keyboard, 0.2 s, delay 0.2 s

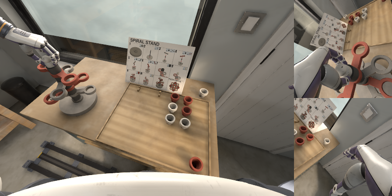R 450 244 179, 0 100 0, 0 0 100, 96, tips 15 -12 123, 21 106 124, 4 106 125, -13 107 122, -28 104 102. L -437 296 433, 2 100 3, -97 3 -23, 28, tips 15 -25 124, 24 -68 125, 6 -68 125, -10 -42 56, -22 -42 51. Base. Head 0 52. Camera 593, 0 79 62, 100 0 0

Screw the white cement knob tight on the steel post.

L> k1 q9 z3 thumb 0 6 1 index 1 -4 1 middle -1 -4 1 ring 0 2 0
